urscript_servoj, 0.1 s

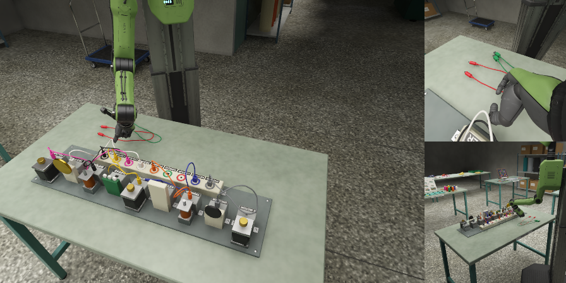R joints 3 13 81 -114 -148, 306 -335 47, 4 -52 -85, -88 39 -28, 13, tips 17 27 107, 17 67 108, 6 44 74, -9 40 66. Torso joints 876. Base. Camera 1266 -169 796, -73 20 -66, 28 96 -1
servoj([0.0529, 0.2248, 1.4217, -1.9945, -2.5770])
rq_move(220)
set_thumb([0.017, 0.027, 0.107])
set_index([0.017, 0.067, 0.108])
set_middle([0.006, 0.044, 0.074])
set_ring([-0.009, 0.040, 0.066])
set_torso([0.876])
set_base([0.000, 0.000, 0.0000])

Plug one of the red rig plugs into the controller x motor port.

servoj([0.0538, 0.2247, 1.4211, -1.9950, -2.5768])
rq_move(221)
set_ring([-0.010, 0.040, 0.066])
set_base([0.000, 0.000, -0.1037])
